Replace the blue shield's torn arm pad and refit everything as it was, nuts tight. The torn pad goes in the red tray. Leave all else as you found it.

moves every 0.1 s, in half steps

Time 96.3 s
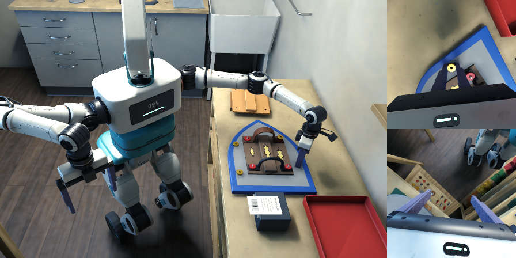C541 R423708401500600500580500560128e356647434 L617750478500600500451500413026e573687539

hold
hold
hold
hold
L500492500
L500478500
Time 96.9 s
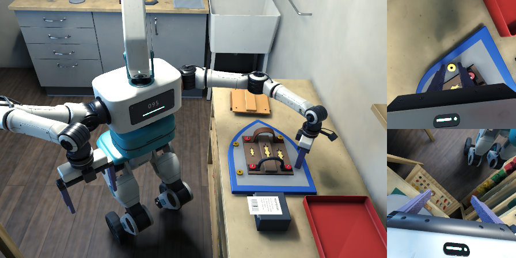C541 R424708401500600500580500560128e356647434 L617748478500600500451500413039e573687539

L500456500
L500434500
L499420504500510500500
L496420511502528500500
L493442519502550500500
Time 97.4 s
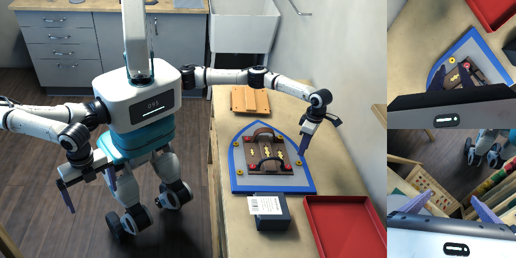C541 R423708401500600500580500560128e356647434 L617731479500600500442500418039e573679538

L490474528500572500500e505488534
L487496534500586502500e505496548
L487500536500590502500
L487500534500590500500
L487500534500590500500
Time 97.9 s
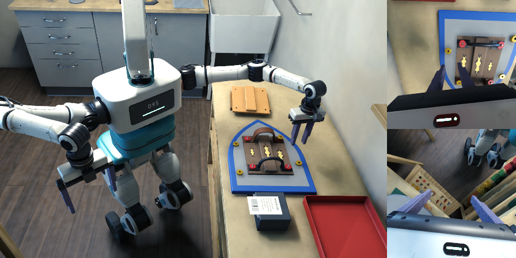C541 R423708401500600500580500560128e356647434 L613728489501600500400501492039e574678550

L487500534500590500500
L487500534500590502500
L487502534502590502500
L487502534502590500500
L487500534500590500500
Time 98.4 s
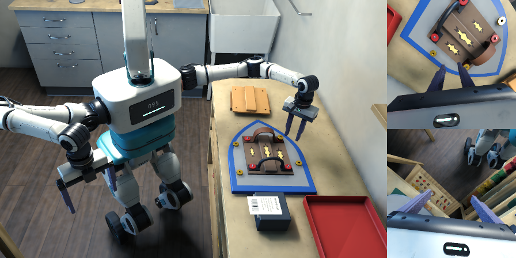C541 R423708401500600500580500560128e356647434 L610728499501600500429501571039e574680561

L487500534500588502500
L487500534500590502500
L487500534500590500500
L487500536502590500500e493500535
L487500534502590500500
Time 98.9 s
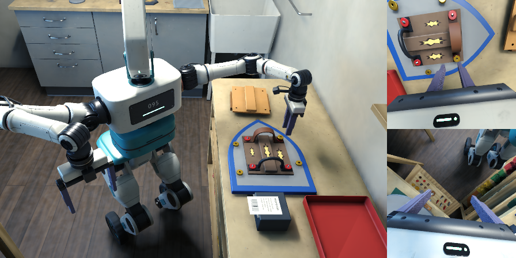C541 R423708401500600500580500560128e356647434 L606728508501600500508500600039e572682571

L488508530500580502500
L492524525500566502500
L494534517500544500500
L497536508500520500500
L500526502500506500500
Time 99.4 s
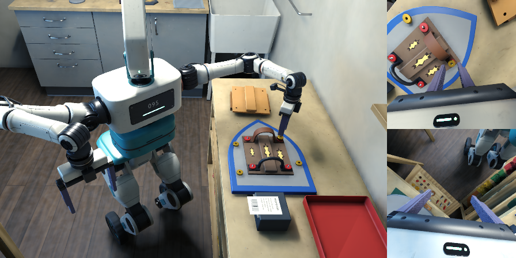C541 R423708401500600500580500560128e356647434 L604735513500600500549500587039e571685578

hold
hold
hold
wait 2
L498508500
L498520500
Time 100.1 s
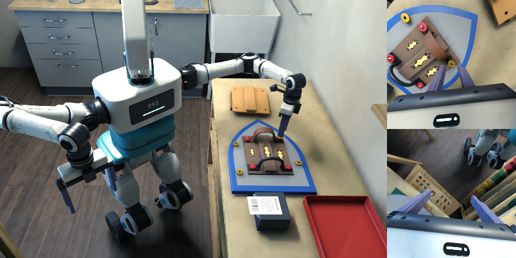C541 R423708401500600500580500560128e356647434 L604736513500600500549500587039e571685579

L500530500502500500500
L500534498
L500530498
L500522500
L500512502
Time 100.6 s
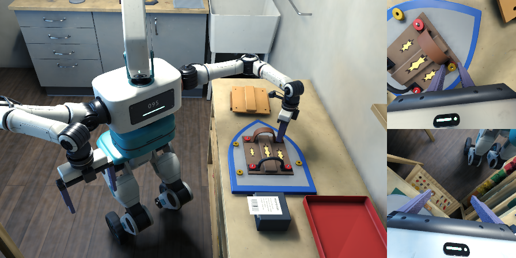C541 R423708401500600500580500560128e356647434 L604744513500600501549499587039e570687579

hold
hold
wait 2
L502500500498500500461
hold
hold
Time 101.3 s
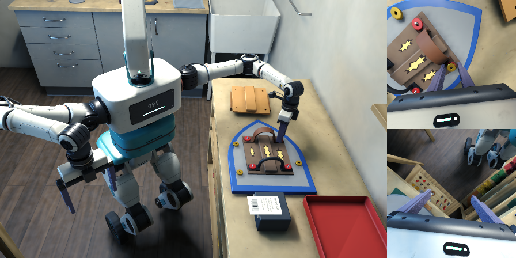C541 R423708401500600500580500560128e356647434 L604745513500600500549500587039e570687580

L500500500500496500500
L500500500500468500500
L500500500500438500500
L500500500500424500500
L500500500500422500500
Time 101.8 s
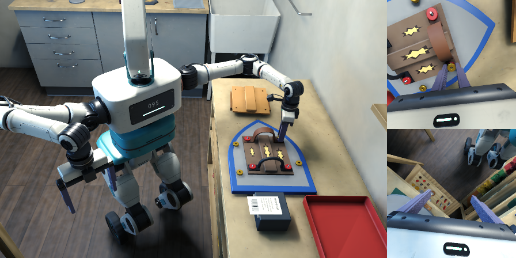C541 R423708401500600500580500560128e356647434 L604745513500600500513500599027e570687580

L500500500500422502500
L500500500500428502500e500494498
L500500500500456500500
L500500500500484500500
hold
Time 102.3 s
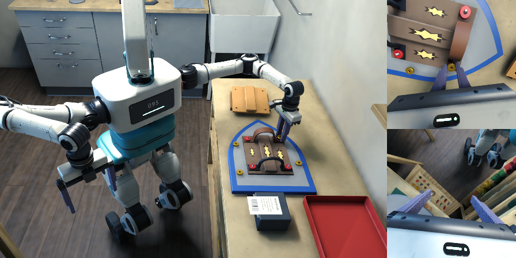C541 R423708401500600500580500560128e356647434 L604745513500600500464500593027e570687580

hold
hold
hold
hold
L500500498500500500513
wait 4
L500500502
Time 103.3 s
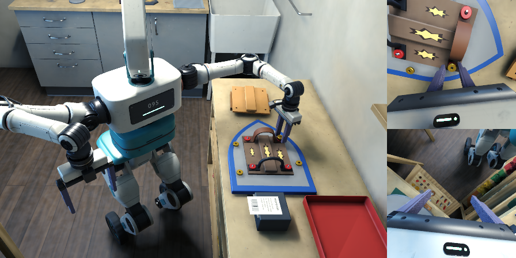C541 R423708401500600500580500560128e356647434 L604745513500600500464500593040e570687579

L500492502500512500500
L500478500500532500500
L501476496505540495500
L505486491516534487500
L508498487524528482500
